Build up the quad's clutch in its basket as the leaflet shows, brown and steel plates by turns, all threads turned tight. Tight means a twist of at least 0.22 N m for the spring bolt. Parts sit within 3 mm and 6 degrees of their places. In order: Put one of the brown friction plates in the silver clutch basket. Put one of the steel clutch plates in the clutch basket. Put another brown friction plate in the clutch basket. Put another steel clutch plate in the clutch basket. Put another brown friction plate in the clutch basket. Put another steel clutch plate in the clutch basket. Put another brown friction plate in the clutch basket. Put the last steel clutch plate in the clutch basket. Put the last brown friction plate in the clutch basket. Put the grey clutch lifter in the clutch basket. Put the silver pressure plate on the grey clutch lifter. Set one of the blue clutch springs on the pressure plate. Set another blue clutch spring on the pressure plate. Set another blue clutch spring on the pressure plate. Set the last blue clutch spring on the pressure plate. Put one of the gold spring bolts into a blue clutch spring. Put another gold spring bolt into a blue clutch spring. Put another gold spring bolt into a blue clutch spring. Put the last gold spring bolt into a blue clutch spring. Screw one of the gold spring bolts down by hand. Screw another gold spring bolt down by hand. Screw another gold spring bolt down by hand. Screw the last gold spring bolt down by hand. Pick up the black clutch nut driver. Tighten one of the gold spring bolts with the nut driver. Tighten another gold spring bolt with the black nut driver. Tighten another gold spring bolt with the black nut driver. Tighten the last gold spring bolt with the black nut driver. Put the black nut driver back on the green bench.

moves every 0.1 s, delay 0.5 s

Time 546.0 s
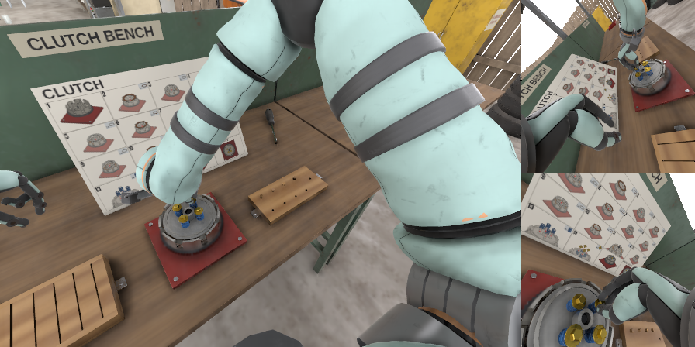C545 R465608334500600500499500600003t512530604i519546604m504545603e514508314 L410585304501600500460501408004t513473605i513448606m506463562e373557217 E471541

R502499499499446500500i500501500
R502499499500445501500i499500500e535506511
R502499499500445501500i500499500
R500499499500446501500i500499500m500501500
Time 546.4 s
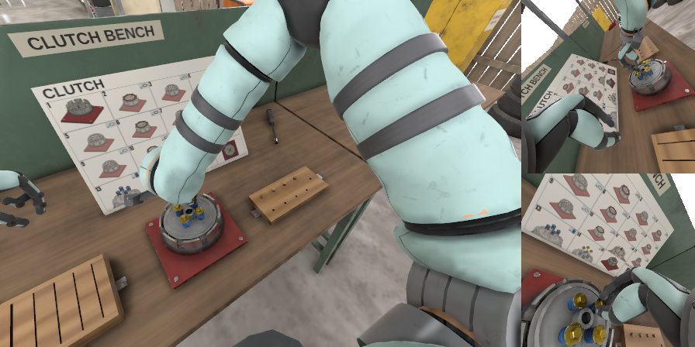C545 R465608334500600500478500598008t512528604i519548604m504548603e521510319 L411584303501600500460501408004t513473605i513448606m506463562e374557217 E471541

R499499499499446501500e464485483
R500498499499445500500e473502494
R502499499500445499500t499499500i501501501m501502502e487522509
R503500500500446499500i501499501m501500502e495533516
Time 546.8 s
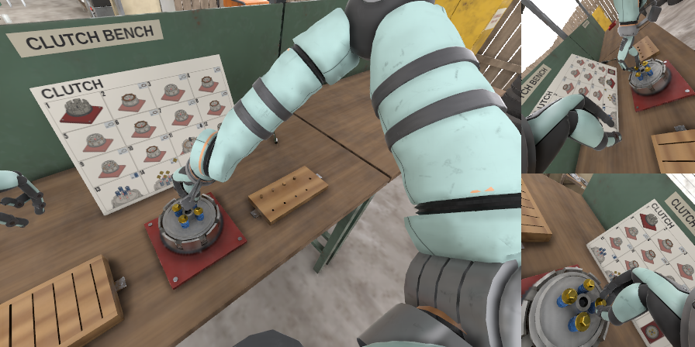C546 R465608333501600500413500550009t513527604i519550604m504548603e539514327 L410584303501600500460501408004t513473605i513448606m506463562e373557216 E471541

R503499501500446500500m501499502e494539517
R503499501500446500500i500496500m500497501e483540512
R502499500500448499500i500501500m500499500
R501500499500457499500t501506499i500498499m500496498
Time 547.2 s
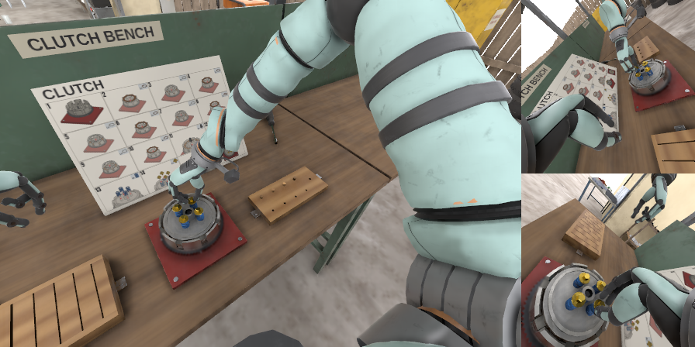C545 R465608333499600500405499469011t513525604i519549604m504549603e530510323 L410585303501600501460501408004t513473605i513448606m506463562e373557217 E471541

R501500499500470500500
R502500499500495500500t501506499i500497499
R502500500500520500500m500496498
R502500500501539500500t501505499m500495498
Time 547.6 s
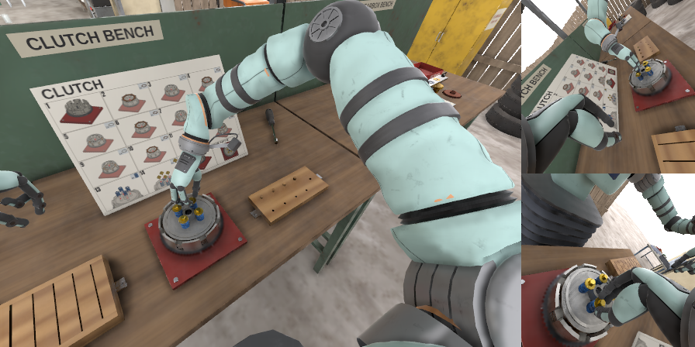C546 R465608333499600500459500409012t512525604i520549605m505551606e527524328 L410584303501600500460501408004t513473605i513448606m506463562e373557216 E471541

R502500500501550500500t501507498i499496499
R502499500500554501500t502508498m499494497
R502499500499556501500t502509498i499495499m499493497
R502500499499556501500t502510497i499494498m499492496
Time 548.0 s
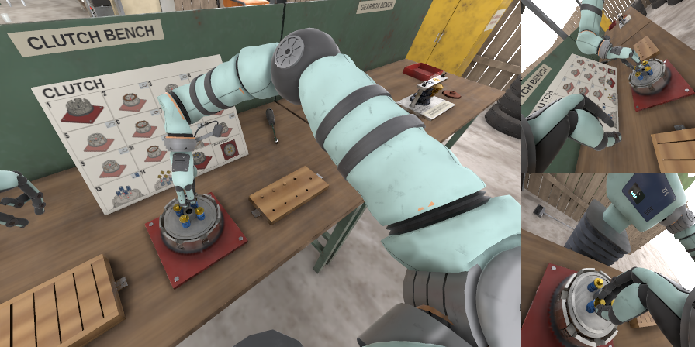C546 R466608333500600500499500400008t513528604i520548605m506550606e519529327 L411584303501600500460501408004t513473605i513448606m506463562e374557216 E471541

R501499499499556500500t502511496i498493498
R501499499499556500500t503513496m500491496
R501499498500555500500
R502499498500556500500t504515494i498492497m500491495e476480481
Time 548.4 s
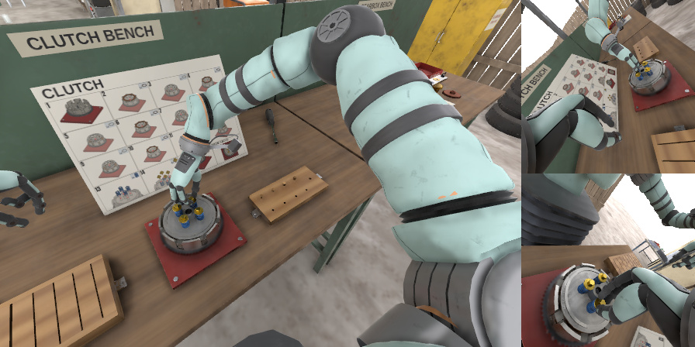C546 R465608333500600501437501423007t512529604i520548605m506550606e533523330 L411584303501600500460501408004t513473605i513448606m506463562e373557216 E471541

R501499499500556500500t504517494i498491497m499490495
R501499499500556500500t505518494m499489495e472496487
R501499499500556500500e478508496
R502499499500555500500e479515501
